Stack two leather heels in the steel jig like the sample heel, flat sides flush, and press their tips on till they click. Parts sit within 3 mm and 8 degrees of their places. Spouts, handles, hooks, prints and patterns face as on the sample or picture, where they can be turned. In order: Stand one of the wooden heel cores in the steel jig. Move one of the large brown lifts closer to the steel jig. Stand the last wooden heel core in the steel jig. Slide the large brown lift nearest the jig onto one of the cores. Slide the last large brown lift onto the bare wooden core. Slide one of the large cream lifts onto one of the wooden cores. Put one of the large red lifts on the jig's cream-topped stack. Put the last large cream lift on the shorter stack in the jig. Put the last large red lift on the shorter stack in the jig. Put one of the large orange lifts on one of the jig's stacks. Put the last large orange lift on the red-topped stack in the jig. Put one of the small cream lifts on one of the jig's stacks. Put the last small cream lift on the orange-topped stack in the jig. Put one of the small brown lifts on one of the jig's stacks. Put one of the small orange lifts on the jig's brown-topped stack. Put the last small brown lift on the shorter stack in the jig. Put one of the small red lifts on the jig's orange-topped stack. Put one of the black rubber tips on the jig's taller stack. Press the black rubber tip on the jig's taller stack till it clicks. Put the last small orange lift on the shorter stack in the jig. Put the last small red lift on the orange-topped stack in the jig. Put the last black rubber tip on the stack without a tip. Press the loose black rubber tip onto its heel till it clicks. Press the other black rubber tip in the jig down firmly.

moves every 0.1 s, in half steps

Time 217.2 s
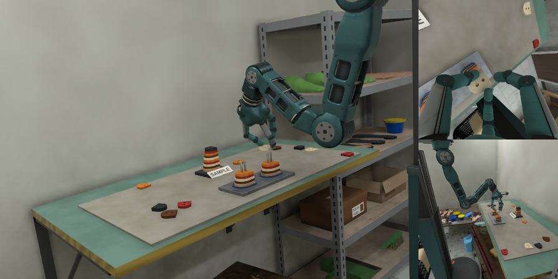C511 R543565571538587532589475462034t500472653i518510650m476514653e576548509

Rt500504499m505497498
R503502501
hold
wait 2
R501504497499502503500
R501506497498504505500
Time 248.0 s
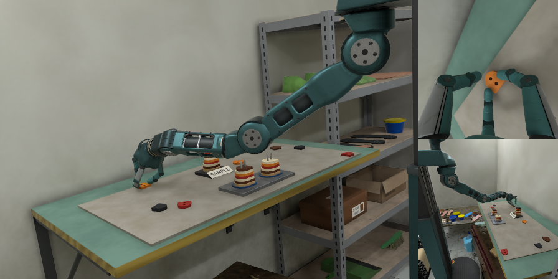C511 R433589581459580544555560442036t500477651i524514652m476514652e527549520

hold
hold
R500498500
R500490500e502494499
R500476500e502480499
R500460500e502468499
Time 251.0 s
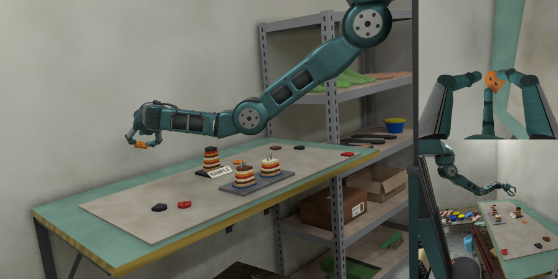C511 R438553579461561569497574432036t500477651i524514652m476514652e523533510

R526472489487560565500
R526476489484554568500
R528480490472552565500
R530480489461550559500
R531484491452544559500
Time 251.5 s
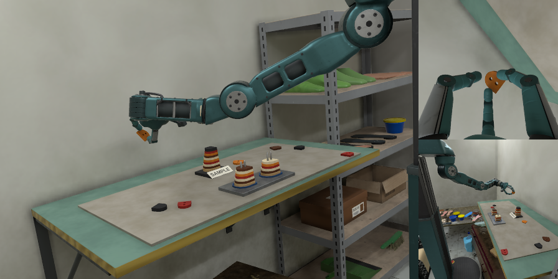C511 R446546576467555577424532444036t500477651i524514652m476514652e516522509

R531488491453536561500
R531492491457528565500
R529494491461522570500
R529498491465514575500
R529498491467510578500
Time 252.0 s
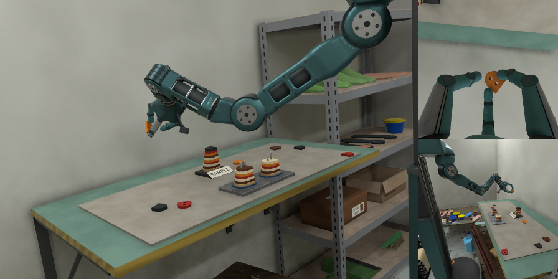C511 R453544573447557563415460465036t500477651i524514652m476514652e525535513

R532500492461504579500
R532500492454498573500
R532500492443494565500
R531500491436492557500
R533502490429492551500
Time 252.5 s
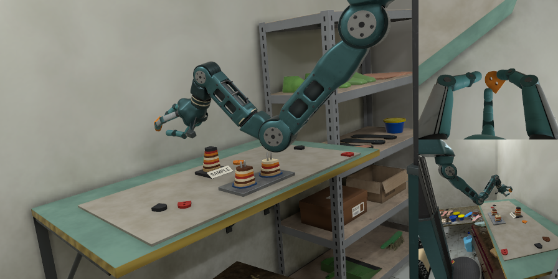C511 R461544570417538542458409499036t500477651i524514652m476514652e544551521

R533504490426492544500
R531506491421496535500
R531506491416500527500
R528506490414506519500
R528506490414512514500
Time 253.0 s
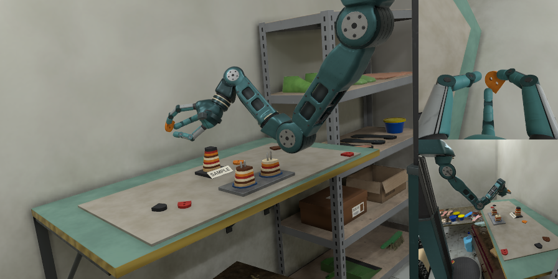C511 R469545566407532518486424564036t500477651i524514652m476514652e557555530

R524508489416520503500
R522506490418524488500
R520504491422530478500
R520506491427536473500
R520506491431544472500
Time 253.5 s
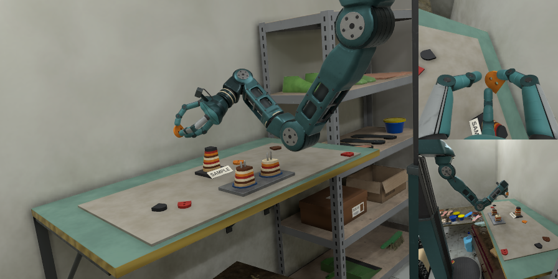C511 R475548563415552512506487599036t500477651i524514652m476514652e560554533

R522506490435552472500
R523510488439558472500
R523512488446564472500
R522514486453568468500
R520514487460568465500
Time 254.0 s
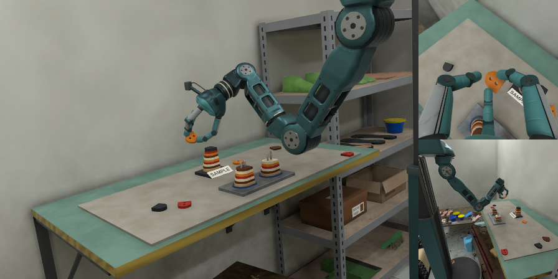C511 R482551561441579517559528576036t500477651i524514652m476514652e559556530

R517514490469560466500
R514512492477548469500
R508510494485532476500
R505508498491518484500
R503506501496508491500
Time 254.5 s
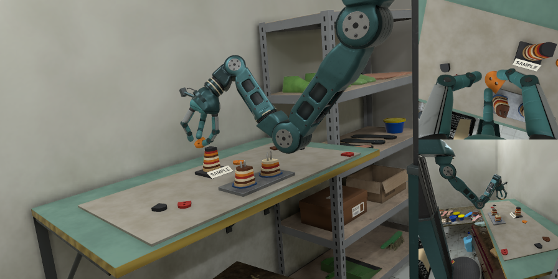C511 R486555559469594518588521543036t500477651i524514652m476514652e553554528

R502502499
hold
hold
hold
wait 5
R502502499
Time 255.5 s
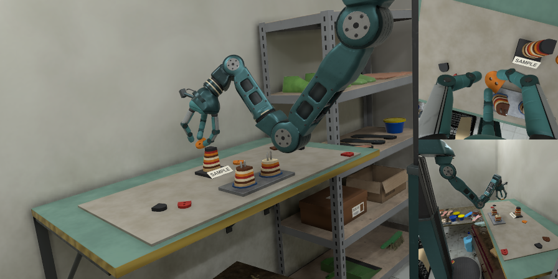C511 R486555559471594518589520542036t500477651i524514652m476514652e552553528

R512508497495496504500
R528514494488492508500
R554520489478484514500
R579524485469478518500
R595524482463474521500
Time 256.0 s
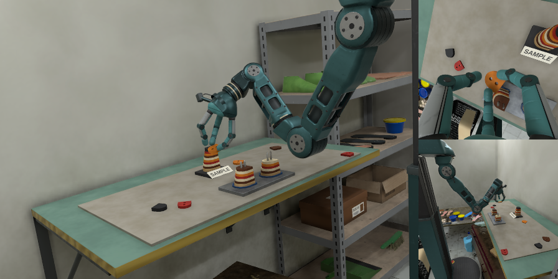C511 R499560555460591496580537547036t500477651i524514652m476514652e563559528

R596524479461472520500
R585524480463474516500
R567522483469478514500
R544518487479484507500
R525514493488492503500
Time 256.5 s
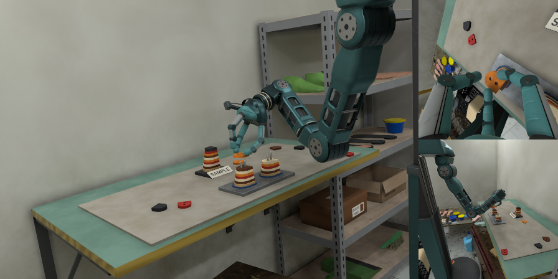C511 R517565550452581465564559549036t500477651i524514652m476514652e578564527

R512510497494496501500
hold
hold
hold
hold
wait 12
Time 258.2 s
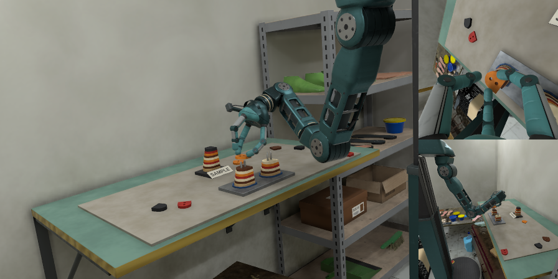C511 R518565550452580463564560548036t500477651i524514652m476514652e579564527

R497502499506500495500
R497504499512498492500
R497508499508498494500
R500512500
R500516500
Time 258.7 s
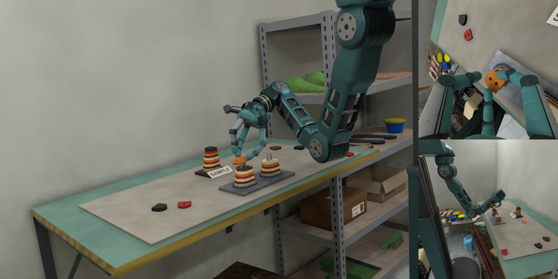C511 R517568550456583467566555552036t500477651i524514652m476514652e578564527

R500518500
R500520500
R500522500
R500518500
R500510500
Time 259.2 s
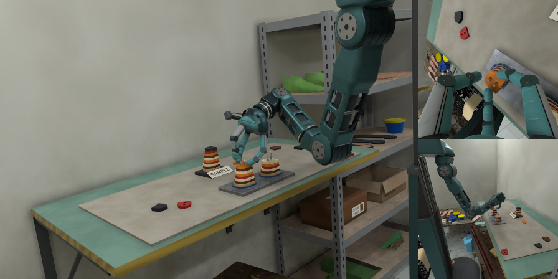C511 R517573550456583467565555552036t500477651i524514652m476514652e579565525

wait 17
Rt500499500i495497498m505497498
R500498500t500494501i499500499m500500499
R500496500t500489502i505503500m495503500
R501494502t500488502i508504501m492504501
R506490513502506499500i508504501
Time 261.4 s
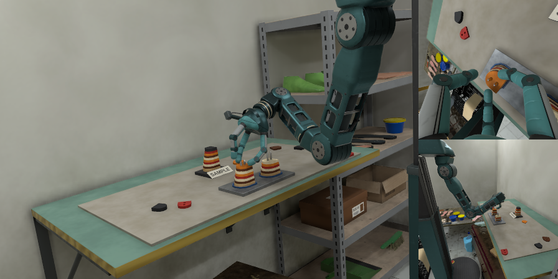C511 R517572550456583467566555552047t500467652i527516652m473516652e579565525

R512484532502516499500
R525484561500530500500m498501500
R535488587499542498500
R542494604499550498500
R543498610501554497500
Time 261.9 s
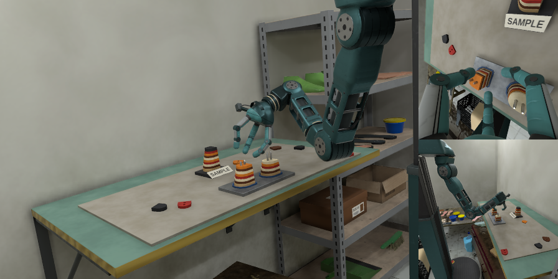C511 R524569568449584481578554530057t500464653i532518653m468518653e583563529

R543502610501554497500
R542504608502554499500
R543506610502556499500
R543508610501556497500
R541510611501554497500
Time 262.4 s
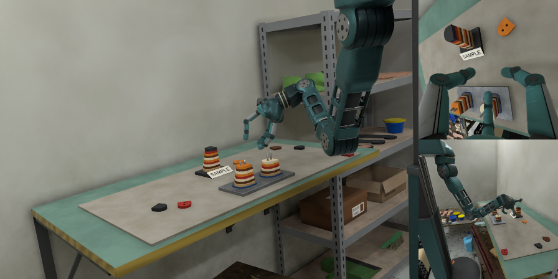C511 R536570598448585508584553488057t500464653i532518653m468518653e588562534

R541510611501554497500
R540512609501554497500
R540512609501554497500
R538514610499556498500
R539514612499556498500
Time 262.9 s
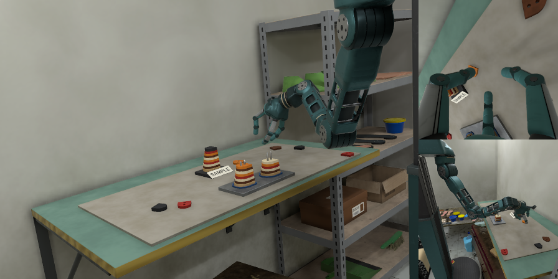C511 R547573628459586530569551449057t500464653i532518653m468518653e589557541

R539516612501554497500
R538518610501554497500
R535520609502554499500
R534522605502552499500
R528524588499544498500
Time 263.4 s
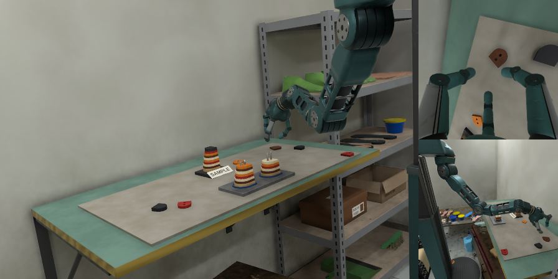C511 R559578658478587545537550422057t500464653i532518653m468518653e586547554

R520524570499534498500
R511520545502522499500
R504516520502512499500
R500510504
hold
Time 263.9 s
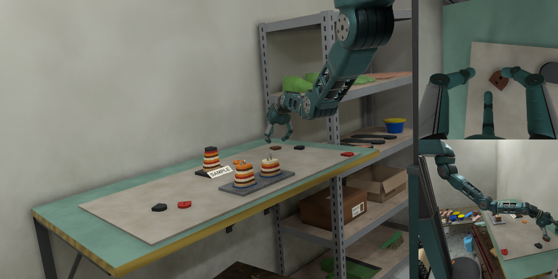C511 R562583669487587548522549416057t500463653i532518653m468518653e583538561

hold
R498500501
hold
hold
hold
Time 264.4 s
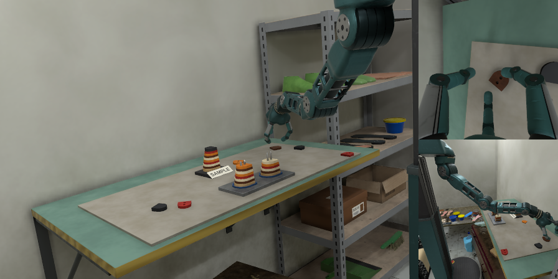C511 R562583669487587548522550416057t500463653i532518653m468518653e583538561

R500514500t500502499i498499499m502499499
R500528500t500505498i493496498m506496498
R500530500t500503500i498499500m502499500
R501520502t500501500i498499500m502499500
R501512502t500504500i495497499m505497499
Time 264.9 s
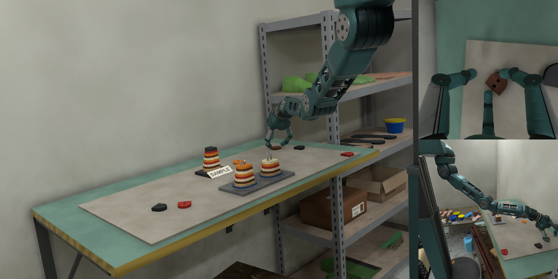C511 R562589669487587548522549416049t500467652i529516652m471517652e583537562

R500506500t500501500i498499500m501499500
Rt500500501i501501501m499501501
Rt500498501i503502501
hold
hold
R500502500t500506500i494497500m505497500
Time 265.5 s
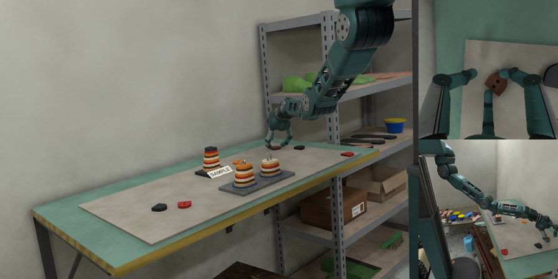C511 R562589669487587548522550416049t500467653i528516653m471516653e583536562

R500504500t500512500i490494500m510494500
Rt500504499i496498499m505497499
Rt500506498i491495497m509495497
Rt500504498i491495496m509495496
Ri491495497
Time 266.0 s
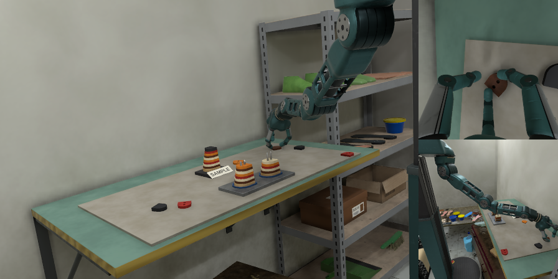C511 R562590669487587548522550416036t500477651i524514653m476514653e583536563

hold
hold
hold
R499500498
R499488494500496500500
R495474485500488500500
